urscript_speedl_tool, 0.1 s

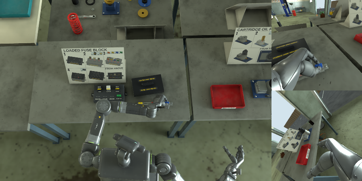R 561 1597 205, -14 24 96, 95 30 7, 96, tips 15 -12 123, 21 106 124, 4 106 125, -13 107 122, -28 104 102. L 187 1746 540, 54 84 1, 1 0 -100, 0, tips 16 -37 124, 17 -56 125, 7 -44 67, -10 -40 60, -21 -40 54. Base. Camera 1783, -2 94 34, 100 2 0

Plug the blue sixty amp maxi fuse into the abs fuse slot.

speedl(in_tool([0.000, 0.000, 0.000, 0.00, 0.00, 0.00]), a=5) # right
rq_move(0) # right
set_thumb([0.000, 0.000, 0.000]) # right
set_index([0.000, 0.000, 0.000]) # right
set_middle([0.000, 0.000, 0.000]) # right
set_ring([0.000, 0.000, 0.000]) # right
set_little([0.000, 0.000, 0.000]) # right
speedl(in_tool([0.028, -0.001, -0.044, 0.00, 0.00, 0.00]), a=5) # left
rq_move(255) # left
set_thumb([0.000, 0.000, 0.000]) # left
set_index([0.000, 0.000, 0.000]) # left
set_middle([0.000, -0.001, -0.018]) # left
set_ring([0.000, -0.010, -0.006]) # left
set_little([-0.004, -0.012, -0.010]) # left
set_base([0.000, 0.000, 0.00])
